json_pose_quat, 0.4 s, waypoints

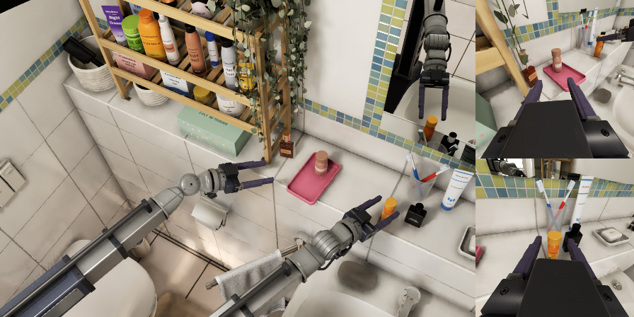R 876 -493 93, 88 -34 -32, -36 -93 0, 54. L 819 -144 96, 73 -61 -31, -64 -77 0, 52. Camera 153 -597 1393, 43 35 -83, 52 -85 -9
{"right": {"position": [0.876, -0.493, 0.093], "rotation": [0.107, 0.798, -0.149, 0.574], "gripper": 0.054}, "left": {"position": [0.819, -0.144, 0.096], "rotation": [0.198, 0.760, -0.276, 0.554], "gripper": 0.052}}

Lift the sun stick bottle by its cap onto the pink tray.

{"right": {"position": [0.895, -0.499, 0.093], "rotation": [0.107, 0.799, -0.149, 0.573]}, "left": {"position": [0.796, -0.106, 0.096]}}
